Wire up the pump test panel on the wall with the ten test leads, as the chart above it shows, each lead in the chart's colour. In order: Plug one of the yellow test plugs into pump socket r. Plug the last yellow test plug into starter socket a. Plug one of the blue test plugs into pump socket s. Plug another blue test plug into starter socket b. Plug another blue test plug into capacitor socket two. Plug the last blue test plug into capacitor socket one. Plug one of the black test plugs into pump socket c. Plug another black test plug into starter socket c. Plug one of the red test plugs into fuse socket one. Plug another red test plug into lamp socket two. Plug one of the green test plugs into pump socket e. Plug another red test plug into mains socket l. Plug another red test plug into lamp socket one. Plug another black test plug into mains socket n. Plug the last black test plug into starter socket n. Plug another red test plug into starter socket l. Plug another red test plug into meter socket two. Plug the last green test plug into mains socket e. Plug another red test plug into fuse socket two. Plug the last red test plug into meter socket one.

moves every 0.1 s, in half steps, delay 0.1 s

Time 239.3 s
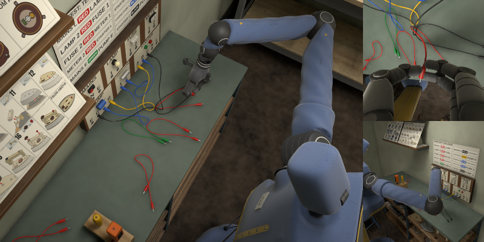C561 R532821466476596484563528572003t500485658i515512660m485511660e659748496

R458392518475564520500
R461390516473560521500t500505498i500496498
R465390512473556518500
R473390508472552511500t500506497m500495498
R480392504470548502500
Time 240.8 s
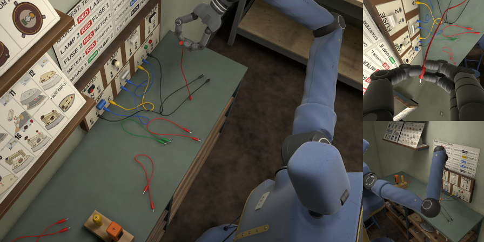C561 R520751471437572471573542446002t500486659i515511660m485510660e666746494

R502464496487514506500
R502468496490512506500
R502476496491510505500
R502482496493506504500
R502488496497504503500
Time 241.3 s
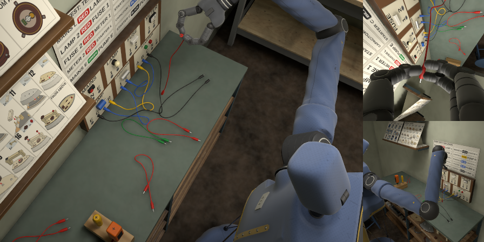C561 R520744471431566472565539434002t500486659i515511660m485510660e668748493

hold
hold
hold
hold
hold
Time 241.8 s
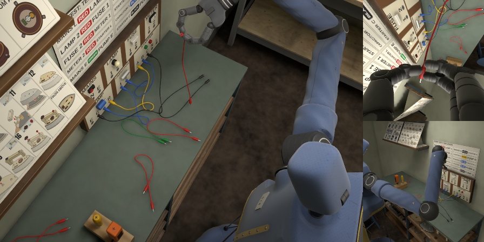C561 R520743471430566472564539434002t500486659i515511660m485510660e669748493

hold
hold
hold
hold
hold
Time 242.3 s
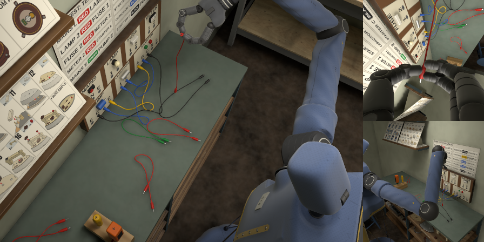C561 R520743471430566472564539434002t500486659i515511660m485510660e669748493

hold
hold
hold
hold
hold
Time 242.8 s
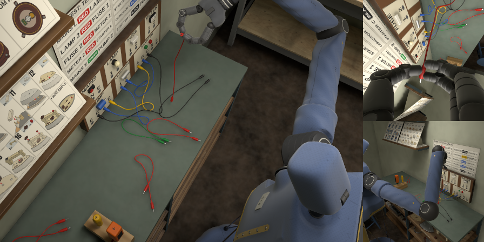C561 R520743471430566472564539434002t500486659i515511660m485510660e669748493

hold
hold
hold
hold
hold
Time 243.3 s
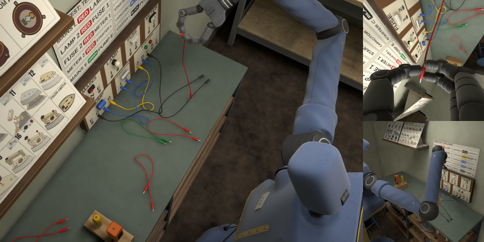C561 R520743471430566472564539434002t500486659i515511660m485510660e669748493

hold
hold
hold
hold
hold
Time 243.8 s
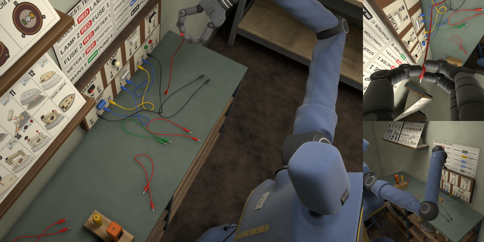C561 R520743471430566472564539434002t500486659i515511660m485510660e669748493

hold
hold
hold
hold
hold
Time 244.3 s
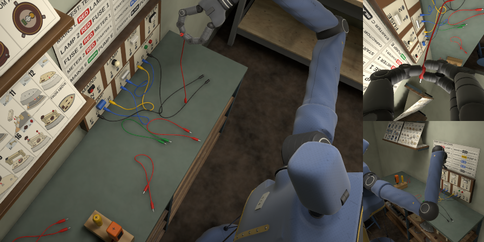C561 R520743471430566472564539434002t500486659i515511660m485510660e669748493

hold
hold
hold
hold
hold
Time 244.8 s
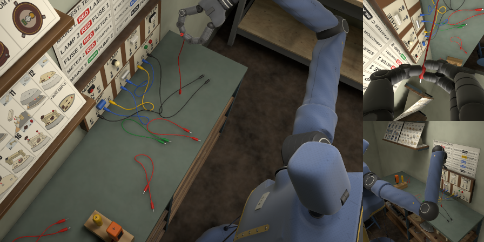C561 R520743471430566472564539434002t500486659i515511660m485510660e669748493

hold
hold
hold
hold
hold
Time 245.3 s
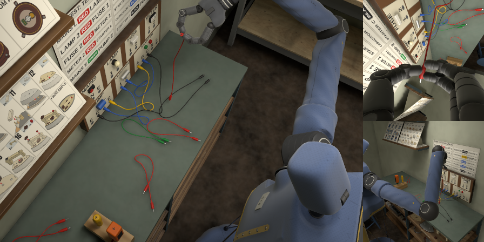C561 R520743471430566472564539434002t500486659i515511660m485510660e669748493

hold
hold
hold
hold
hold
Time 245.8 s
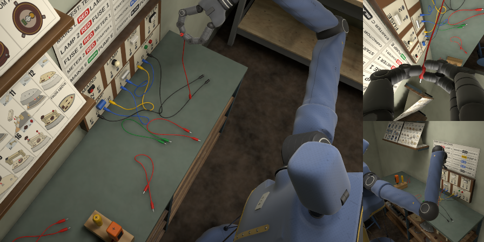C561 R520743471430566472564539434002t500486659i515511660m485510660e669748493

hold
hold
hold
hold
hold
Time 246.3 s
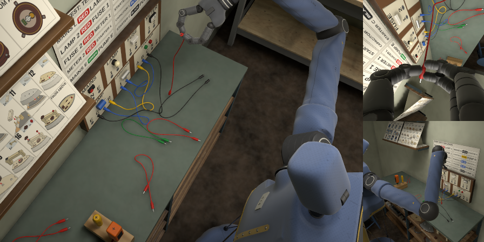C561 R520743471430566472564539434002t500486659i515511660m485510660e669748493

hold
hold
hold
hold
hold
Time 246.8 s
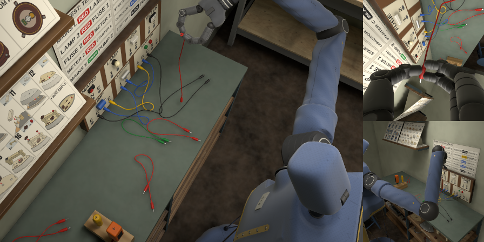C561 R520743471430566472564539434002t500486659i515511660m485510660e669748493

hold
hold
hold
hold
hold
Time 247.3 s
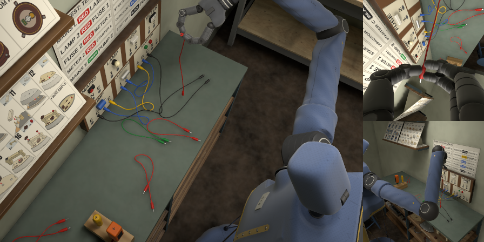C561 R520743471430566472564539434002t500486659i515511660m485510660e669748493

hold
hold
hold
hold
hold
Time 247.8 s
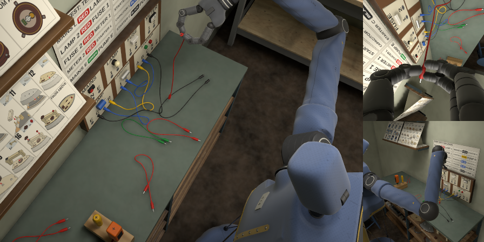C561 R520743471430566472564539434002t500486659i515511660m485510660e669748493

hold
hold
hold
hold
hold
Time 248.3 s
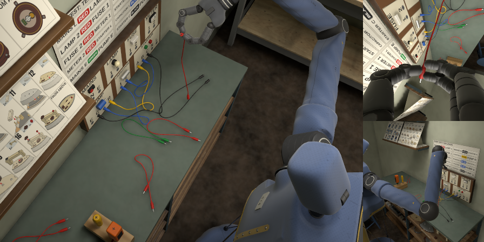C561 R520743471430566472564539434002t500486659i515511660m485510660e669748493

hold
hold
hold
hold
hold
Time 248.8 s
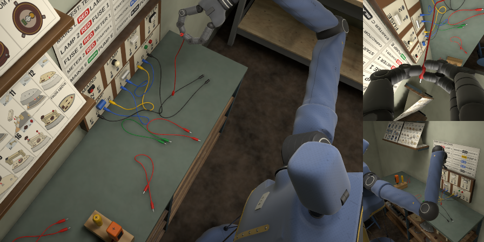C561 R520743471430566472564539434002t500486659i515511660m485510660e669748493

hold
hold
hold
hold
hold
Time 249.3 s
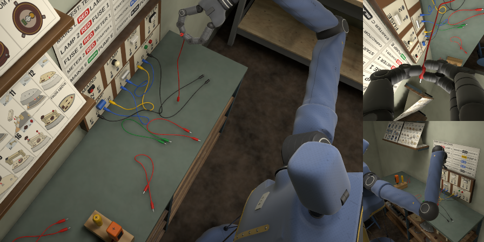C561 R520743471430566472564539434002t500486659i515511660m485510660e669748493

hold
hold
R503498495
R515504490497504497500t500511493i500491495m500490495
R528512483495510494500
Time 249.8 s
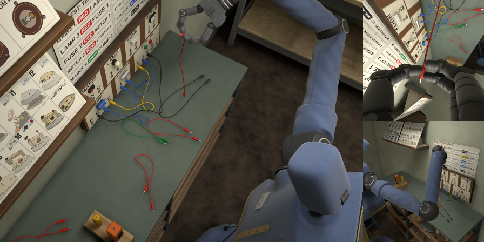C561 R521744471430566472563538433002t500486659i515511660m485510660e670749493

R540516479491514492500t500512493
R547520475486514491500
R554526471481516490500
R562532470476518491500
R569536466469520492500
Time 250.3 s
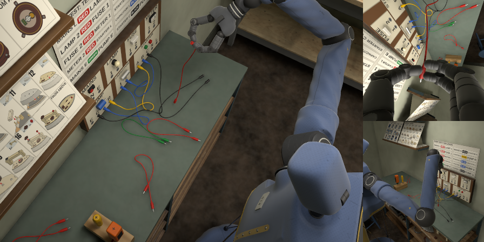C561 R533751465431568473554523419002t500486659i515510660m485510661e680757489

R569542466464524492500e575568458
R548558476465532488500e561562463
R513576491471538482500e537538476
R468584512483540478500e497492503
R434580528498538473500e450456531
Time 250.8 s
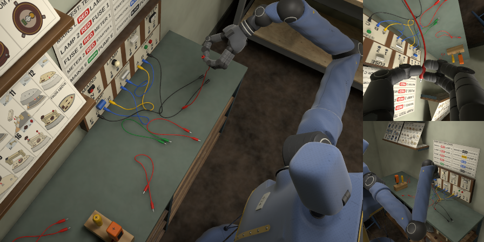C561 R541768462432569477527495404002t500486659i515510660m485510661e690766483

R414576535505534469500
R407572539508532469500
R408570540508530469500
R411568541506530471500
R412566539505530469500
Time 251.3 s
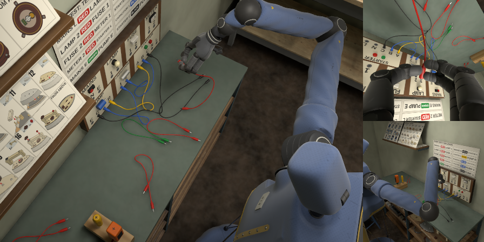C561 R518789473450586497498495400002t500486659i515510660m485510661e661747496

R415564537503530470500
R418558534503528473500e363442516
R424552532505526475500e376434507
R433544529506522479500e385426496
R437538528505518482500e396428490
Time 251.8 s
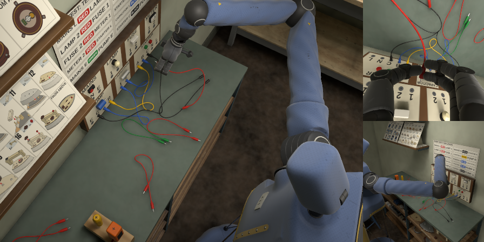C561 R498806483473596507473500404002t500486659i515510660m485510661e626730499

R440526528505514488500e413432486
R446516529503510492500e426450485
R453506525e445474489
R459502523502502499500
R465500517
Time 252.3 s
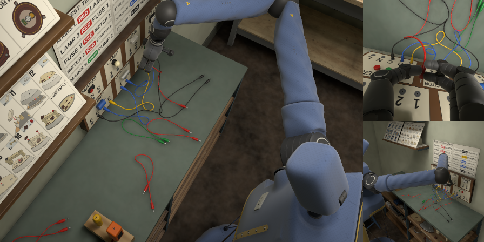C561 R484811491481598510466503406002t500486659i515510660m485510661e607719496

R472498511
R480496507
R488496505
R494496502
R499498498501500502500
